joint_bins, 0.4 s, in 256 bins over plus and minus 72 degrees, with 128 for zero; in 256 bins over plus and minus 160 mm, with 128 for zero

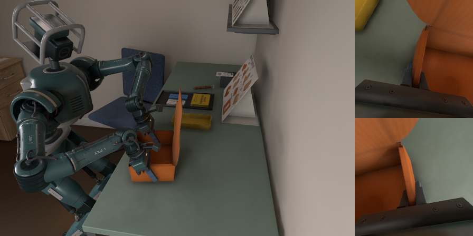R joints 73 63 -76 113 66 -72 43, 502 -265 802, 43 7 -90, 16 -99 0, 9. L joints 104 6 -109 99 75 -76 106, 464 -28 805, 43 7 -90, 16 -99 0, 9. Torso joints 245. Base. Camera 693 -1021 1506, -12 86 -50, 99 13 0

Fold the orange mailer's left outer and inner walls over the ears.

129 128 129 128 129 126 127 18 125 127 126 127 126 130 129 18 128 128 128 128
